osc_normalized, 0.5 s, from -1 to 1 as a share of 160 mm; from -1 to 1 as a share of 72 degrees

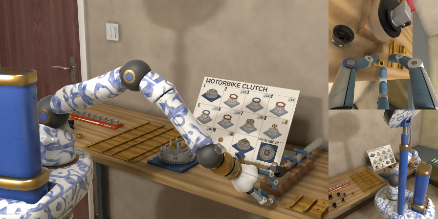R 88 -725 31, 43 -68 -59, -57 -72 40, 30, tips 0 -23 147, 20 11 146, -20 11 147. Base. Camera -1280 -765 693, 92 25 -28, 26 -96 0

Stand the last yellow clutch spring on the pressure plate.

[0.014, -0.023, -0.020, 0.000, 0.000, 0.000, 0.69, 0.000, 0.032, 0.000, -0.025, -0.012, 0.000, 0.028, -0.016, 0.000, 0.000, 0.000, 0.000]
